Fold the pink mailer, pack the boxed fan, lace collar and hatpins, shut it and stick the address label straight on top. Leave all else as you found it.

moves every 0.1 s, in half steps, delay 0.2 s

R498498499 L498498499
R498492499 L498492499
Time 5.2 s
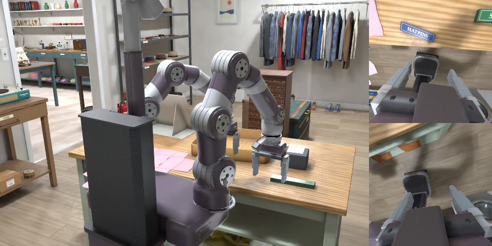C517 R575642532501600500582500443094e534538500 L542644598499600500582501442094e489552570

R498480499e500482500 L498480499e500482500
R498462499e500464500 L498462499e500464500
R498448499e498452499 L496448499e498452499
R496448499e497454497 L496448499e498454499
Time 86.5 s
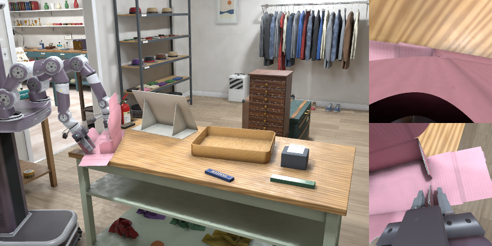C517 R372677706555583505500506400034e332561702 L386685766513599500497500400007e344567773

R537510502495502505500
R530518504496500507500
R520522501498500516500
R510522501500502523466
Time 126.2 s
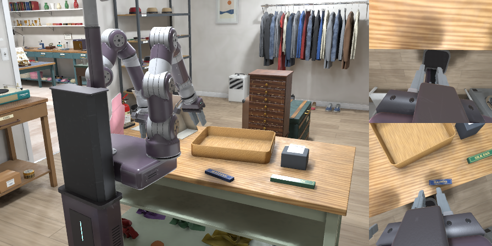C517 R521620630534589529579489439031e487523564 L456645646500600500579500438030e431525626

B515435495
B516432495
B517430495
B517430495
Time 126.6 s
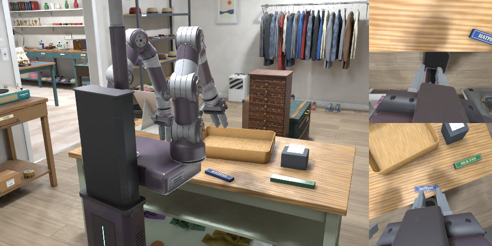C517 R546620619535589529578489438031e510523554 L480645636500600500578500437030e455525617

B516432495
B515436495
B514440495
B513445496
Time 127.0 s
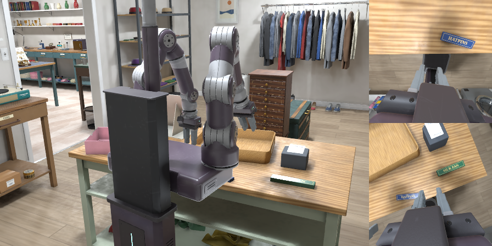C517 R574621606535589528577490437031e537523542 L509645624499600500577501436030e483525605

B511452497
B510461497
B507470497
B505479498
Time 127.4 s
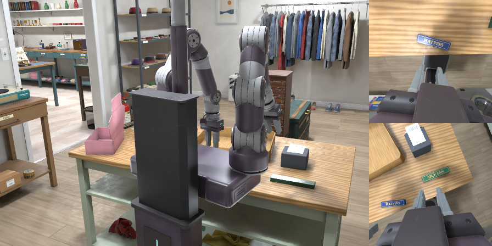C517 R597621595535589528577490436031e559523531 L532645614499600500576501435030e506525596

B503489500
hold
hold
hold
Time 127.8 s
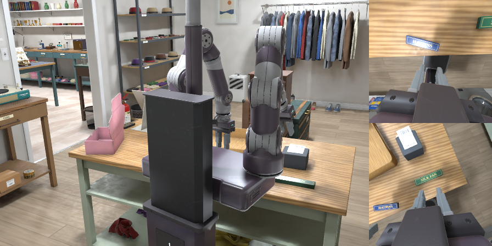C517 R606620591535589528576490436031e568523527 L541645610499600500576501435030e515525592

hold
hold
R532498475 L541506494500522500540
R561498452 L581514493500544500540
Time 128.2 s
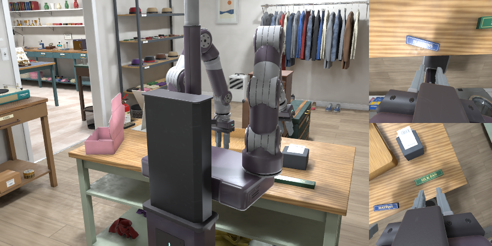C517 R605620591536589528576489436031e568523527 L541645610500600500576500435030e515525592

R576500440 L602518492500556500533
R577500438 L602518490500556500500
R576496440 L602518492501556498500
R571496443 L600518492501556498500
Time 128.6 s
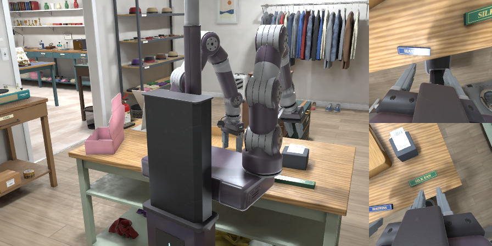C517 R616621583535589528576490436031e569522524 L554647609499600500557501418072e524529593

R545496463 L600518492499556498500
R519496482 L602516492499556498500
L600516492501556498500
L600518492501556498500
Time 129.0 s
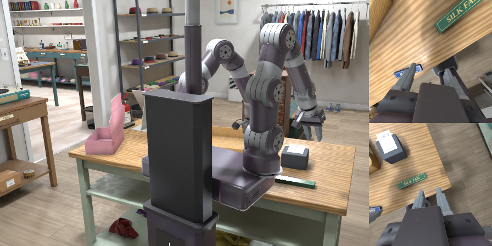C517 R628621574535590528577490436031e573521524 L572651608499600501526501403072e537538593

L600518492499556498500
L597522493499556498500
L585538494501548498500
L568560493501538498500
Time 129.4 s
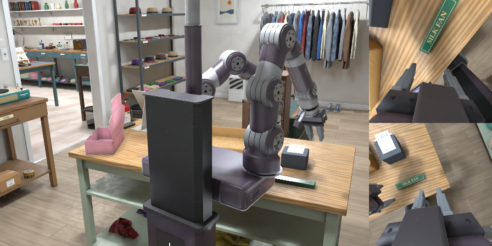C517 R630620573535589527576489436031e573521523 L596656606499600500481500402072e550549592

L540580496501524496500
L515586498
L502560499
L498522499
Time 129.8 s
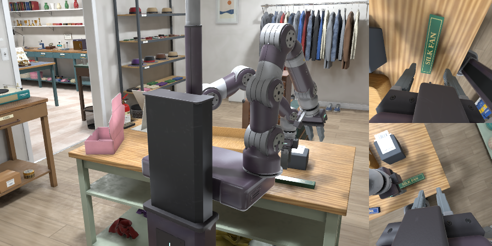C517 R630620572535589527576489436031e573521523 L611667605498600500455499411072e560565592

hold
hold
hold
hold
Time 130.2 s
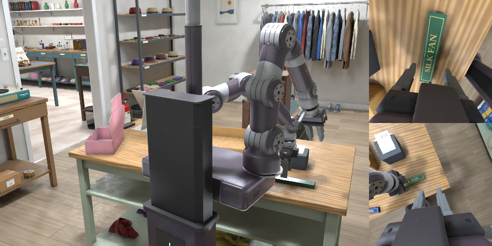C517 R630620572535589527576489436031e573521523 L611675605500600500454500411072e562570593

L498498501
R496498499 L498498501
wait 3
L501520504
L504542509500498500500
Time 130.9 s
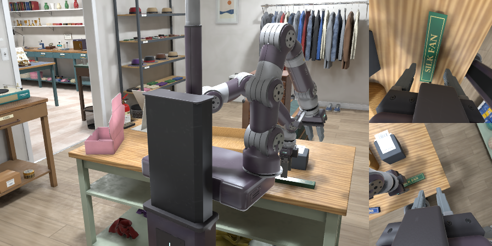C517 R630620572535589527576489436031e573521523 L611675605500600500454500411072e562570593

R496498501 L502550507
L501540502
L498522499
hold
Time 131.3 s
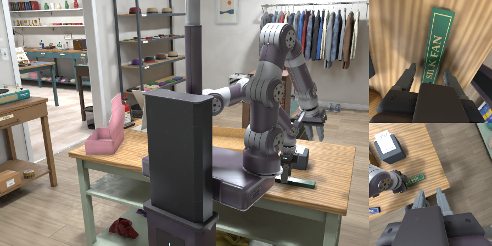C517 R629620573535589527576489436031e572521523 L612683606499600500455500411072e564576594

hold
R498498499 L498498501500500500460
L498498501500500500460
L500498500500500500460
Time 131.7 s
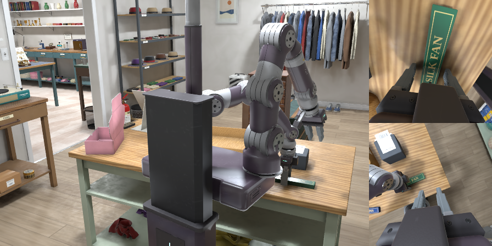C517 R629620572535589527576489436031e572521523 L612685606500600500455500411069e564578594

L498498499501500498490
L498498499501500498490
L496498499500500500490
L498496499
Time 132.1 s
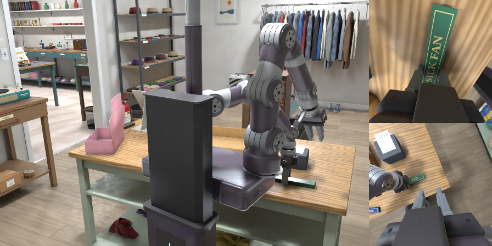C517 R629620572535589527576489436031e572521523 L612685606500600500455500411038e564578594

L498482499
L498464499
L498454499
L496458499
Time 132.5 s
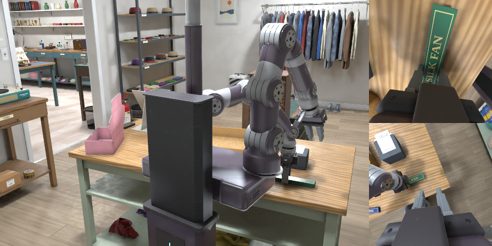C517 R630621573535589527576489436031e572521523 L612683606500600500455500411038e564577594

L496474499
L498488499
hold
hold
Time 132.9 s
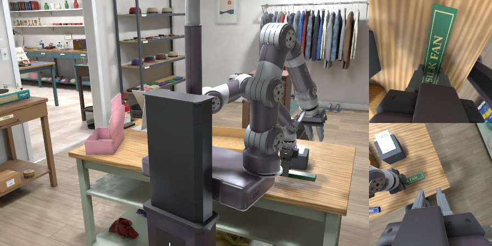C517 R629620572535589527576489436031e572521523 L612676606500600500455500411038e562572593

R461512521496484501537 L498456501
R425526542489466501500 L495416503
R405534551487458503500 L483402516
R405534551487458503500 L464420532
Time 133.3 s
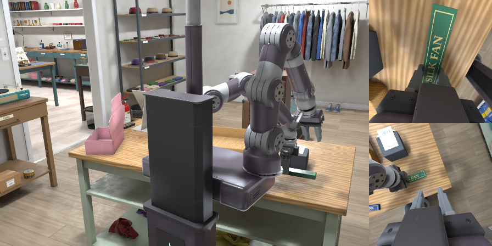C517 R627622574534590528579489439036e572521524 L612674606499600500455500411038e562570593

R405536551486458505500 L448446554
R405536551486458505500 L436472570
R405538551486456505500 L429486578
R405536551486456505500 L427486580
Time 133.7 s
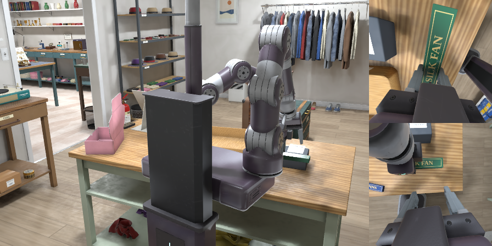C517 R607629586524594526594485470068e572523530 L605657614500600500455500411038e554557596

R406536549487458503500 L427484578
R404536549487458503500 L427484578
R406536547486456505500 L427486578
R406536547486456507500 L427486580
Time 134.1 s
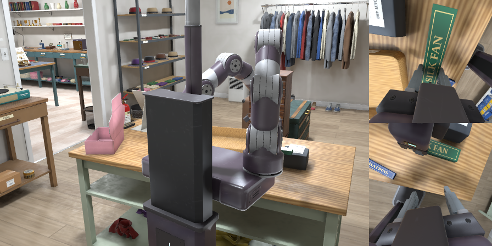C517 R588637596515596522599484501068e571526542 L591654631500600500455500411038e546551604

R409536546486458505500 L427486578
R411536546488458505500 L427484578
R411534546488458505500 L427484578
R411534546486458505500 L429484578
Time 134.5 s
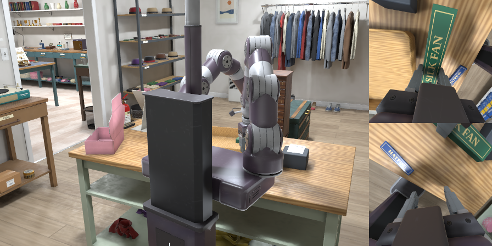C517 R570645607508599514594488532068e565532556 L576652647500600499455500411038e537548613

R411534546486458505500 L430486576
R415538547488458505500 L433486571
R425554540488464505500 L456490546
R440570529491470504500
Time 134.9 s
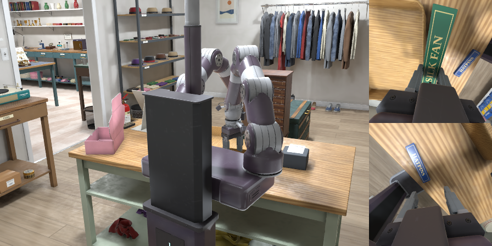C517 R552652617503600505580495559068e557541568 L562649664500600499455499411038e529547621

R467586514 L498498499
R487592503501494502500
R497562497501498502500
hold
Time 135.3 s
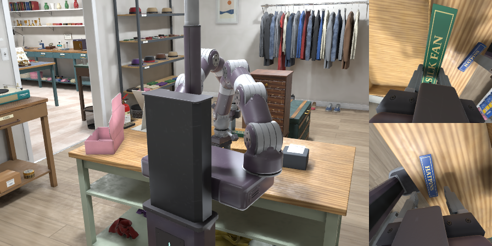C517 R542667623501600499569500572068e550555579 L558648668500600500455500411038e526548624

R501500498
R501498498
hold
hold
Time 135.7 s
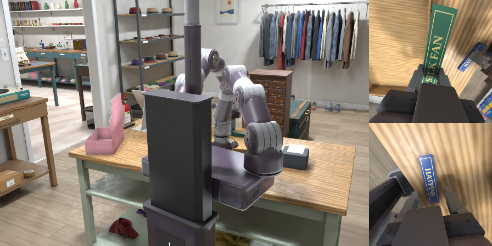C517 R541673623500600500569500573068e550560582 L558648668500600500455500411038e526548624

L503498497
R503498497 L503498495
hold
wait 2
R499522502
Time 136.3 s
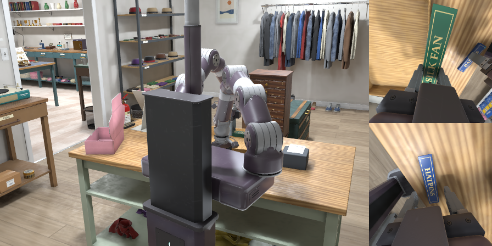C517 R542673623500600500569500573068e550560582 L558648668500600500455500411038e526548623

R498544506
R499550504
R500540500
R501522498
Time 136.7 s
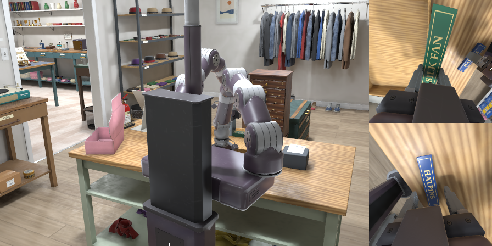C517 R541677624500600500569500573068e550564584 L558648667500600500455500411038e526548623

hold
hold
R499498498502500501460
R499498498502500501460
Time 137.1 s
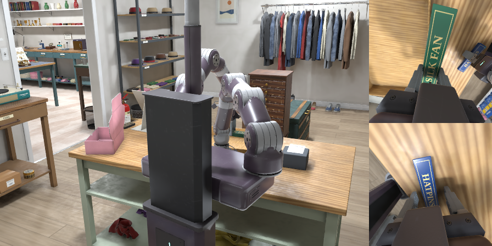C517 R541683624500600500569500573068e549568586 L558648668500600500455500411038e526548623

R501498498500500500460
R501498496500500500465
hold
hold
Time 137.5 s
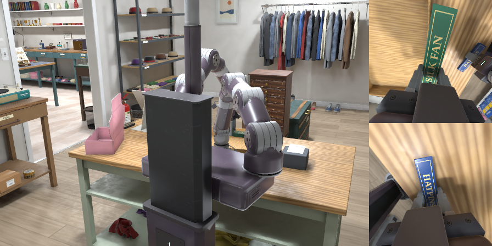C517 R541683624500600500569500573034e549568586 L558648668500600500455500411038e526548624

R501496498
R501482498
R500466500
R501456498
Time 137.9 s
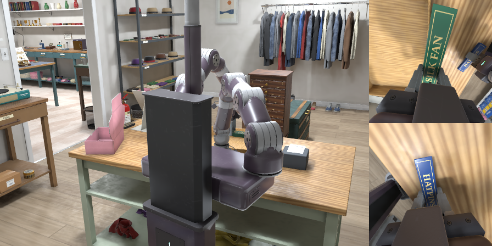C517 R541683624500600500569500573033e549568586 L558648668500600500455500411038e526548623

R501458498
R501472498
hold
hold
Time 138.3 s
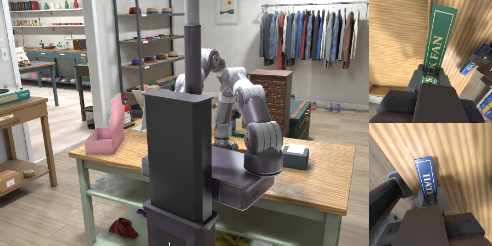C517 R541674624500600501569500573033e550562583 L558648667500600500455500411038e526548623

hold
R512464472
R527432445
R542422430500498500500
R553434427
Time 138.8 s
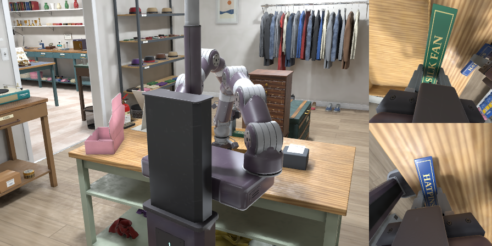C517 R542672622500600500569500573033e550559582 L558649668500600500455500411038e526548623

R565452428
R578468428498498499500
R584478427498496499500e549460465 Le501502498
R586480428499496498500 L498496491
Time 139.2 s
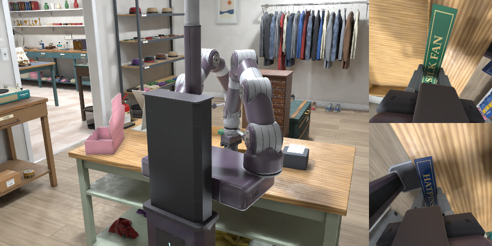C517 R551659610499600501568500573033e557544570 L558648667500600500455500411038e526548624

R585482430499496498500 L486496461500504500500
R585482430 L472498428500508500500
R586482428499498498500 L464498410500512500500
R584482427499496498500 L463498407500512500500
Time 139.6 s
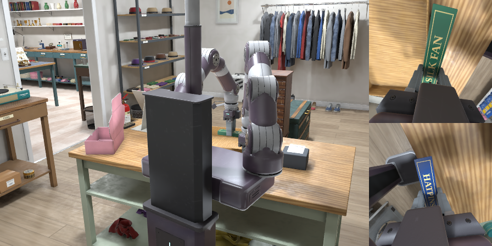C517 R570655594499600501566500575033e568536562 L557648665500600500454500411038e525546622

R585482430 L463500407500510500500
R585482430499496498500 L462500409498510501500
R585482430e520490470 L462498409498510501500e488466461
R586482428499496498500 L463498407498512501500
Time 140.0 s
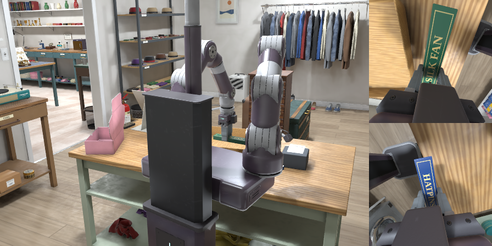C517 R587651580499600501564500577033e578531552 L550649646501600501447501415038e521537612

R585482430 L465500408500512500500
R580484433498498499500 L465502414498510499500
R551490456 L477498446498506499500
L489498478
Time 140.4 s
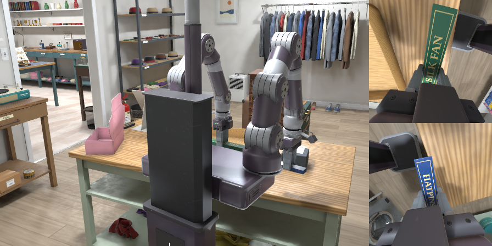C517 R605648566499600501562500578033e586528542 L542649628500600501440501420038e518530603

R502498499
hold
hold
hold
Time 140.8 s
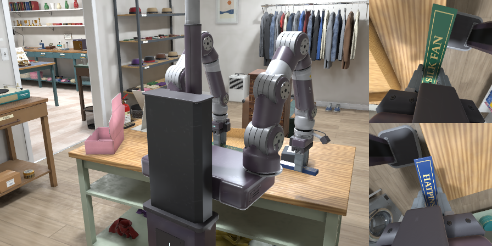C517 R612647560500600500562500578033e589528539 L539649621500600500438500421038e516529599

hold
R497498497
hold
hold
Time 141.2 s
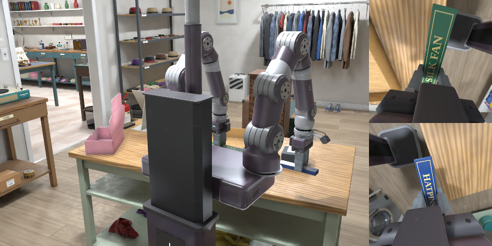C517 R612647560500600500562500579033e589528539 L539649621500600500438500421038e516529600

hold
B499502500
B497508502
B493516503
B489525505
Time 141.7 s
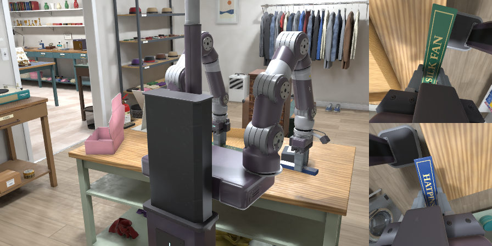C517 R611647560500600500562500579033e588528539 L539649621500600500438500421038e516529600

B486533507
B482541509
B479547509
B477554510
